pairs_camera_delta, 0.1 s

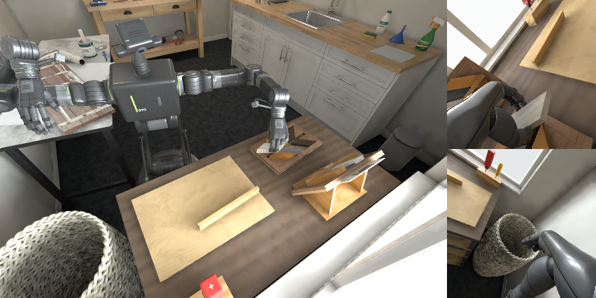R -590 -103 728, -3 68 73, 26 71 -65, 96, tips 15 -12 123, 21 106 124, 4 106 125, -13 107 122, -28 104 102. L 219 -15 969, -3 68 73, -4 -73 68, 33, tips 15 -23 124, 24 -71 125, 6 -71 125, -10 -43 56, -22 -42 51. Base. Camera 794, 3 -68 -73

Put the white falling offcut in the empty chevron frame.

R: position x=+0 y=+0 z=+0 rotation rx=+0.0 ry=+0.0 rz=+0.0 | L: position x=+52 y=-17 z=+17 rotation rx=-0.1 ry=+2.1 rz=+2.0 grip=-15 thumb thumb_x=+1 thumb_y=-16 thumb_z=-4 index index_x=-1 index_y=+9 index_z=-2 middle middle_x=-1 middle_y=+8 middle_z=-2 ring ring_x=+0 ring_y=+1 ring_z=+0 little little_x=+1 little_y=+1 little_z=+0 | base forward=+0 left=+0 turn_left=+0.0
